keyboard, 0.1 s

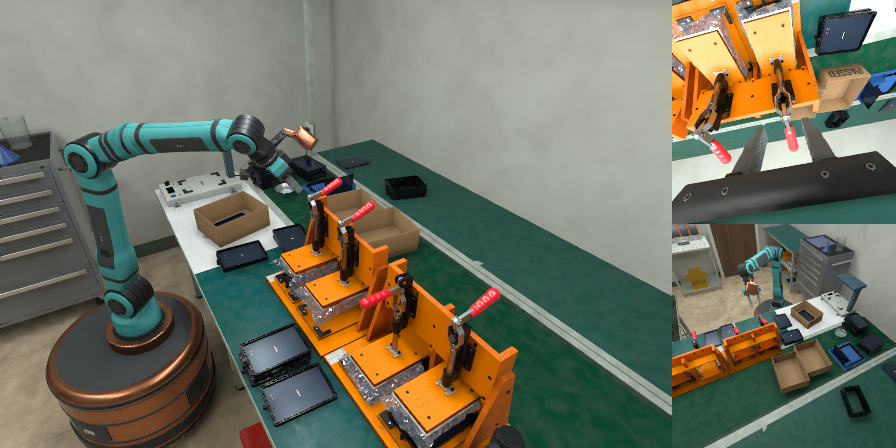R -134 558 1105, 49 82 30, -52 0 85, 48. Base. Camera 967, -1 54 84, 100 1 0

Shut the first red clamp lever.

> d20 w12
